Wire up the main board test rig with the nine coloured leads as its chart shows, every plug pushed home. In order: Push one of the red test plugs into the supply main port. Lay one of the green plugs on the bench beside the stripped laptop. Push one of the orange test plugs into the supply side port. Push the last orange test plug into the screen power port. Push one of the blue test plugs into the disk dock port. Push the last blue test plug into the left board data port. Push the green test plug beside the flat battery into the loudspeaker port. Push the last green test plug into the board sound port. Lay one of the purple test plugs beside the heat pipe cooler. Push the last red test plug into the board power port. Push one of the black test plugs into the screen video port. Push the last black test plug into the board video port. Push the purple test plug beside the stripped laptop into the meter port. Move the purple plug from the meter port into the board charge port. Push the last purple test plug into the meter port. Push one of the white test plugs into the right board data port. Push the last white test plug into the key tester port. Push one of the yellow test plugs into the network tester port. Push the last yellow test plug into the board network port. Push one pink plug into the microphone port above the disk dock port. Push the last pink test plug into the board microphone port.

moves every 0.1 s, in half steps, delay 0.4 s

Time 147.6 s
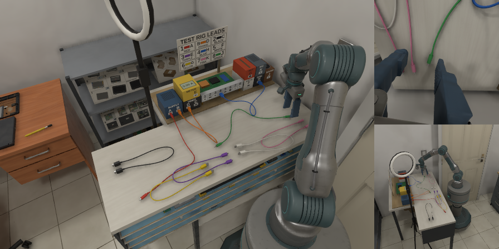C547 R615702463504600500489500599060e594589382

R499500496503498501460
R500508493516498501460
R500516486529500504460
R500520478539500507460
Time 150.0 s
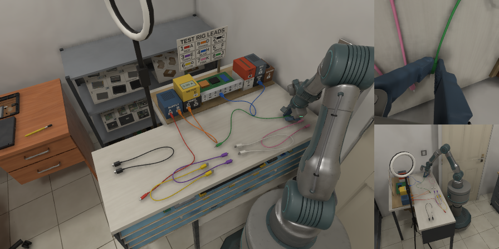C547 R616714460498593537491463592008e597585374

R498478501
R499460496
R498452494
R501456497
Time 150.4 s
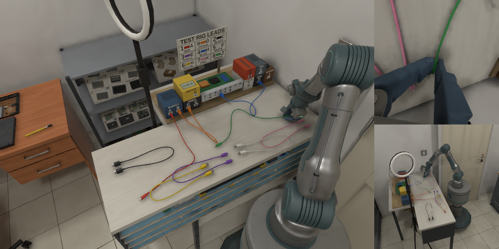C547 R616714461499593538491462592008e597585374

R500468500
R499482498
hold
hold
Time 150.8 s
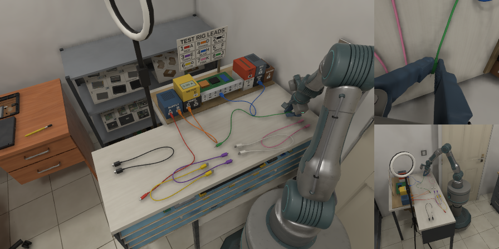C547 R616706461499593538490462592008e595582369

hold
hold
hold
R499496498
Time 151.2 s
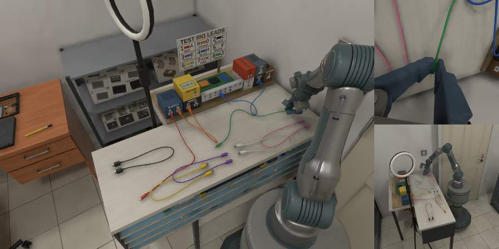C547 R616704461499593538491462592008e595581368

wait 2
R488472494501482502500
R477448491500462500500
R468432493500448500500
R460434498500440500500
R454442510500434500500
R448454519498432501500
R443468530498432501500
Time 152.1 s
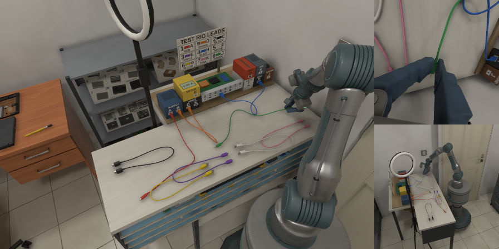C547 R613697460492593537474462589008e593579363

R441476534499432503500
R439480535499432503500
R440482536500432500500
R440484539500432500500
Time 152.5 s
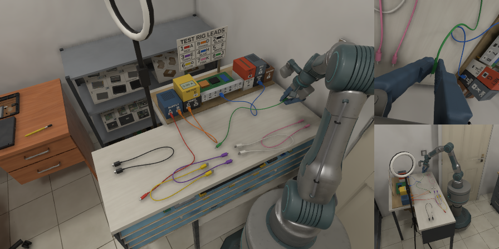C547 R603686463477593529436463567008e593580365

R441484541499434498500
R445484540500436493500
R445488540500438486500
R451510538503444476500
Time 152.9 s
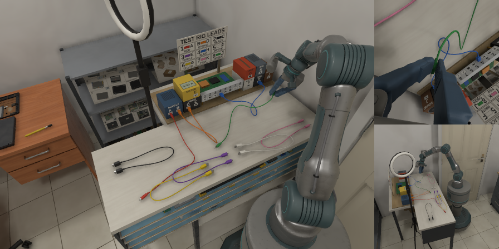C547 R590682471466593514411463527008e592586377

R460534537507454468500
R468556532508464470500
R474566530507474475500
R476566536509484484500
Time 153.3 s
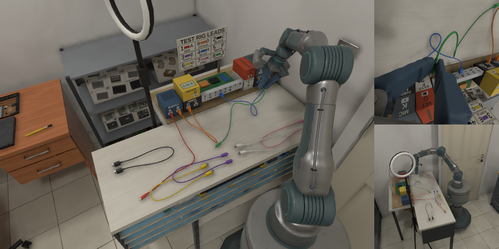C547 R578680480471596498406471484008e586594390

R476556543506490491500
R478540539504494495500
R483526531
R490510517
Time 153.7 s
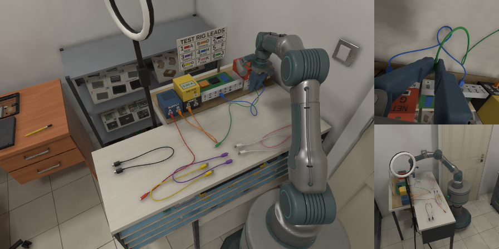C547 R572693487491600498409491460008e579601398

hold
hold
hold
hold
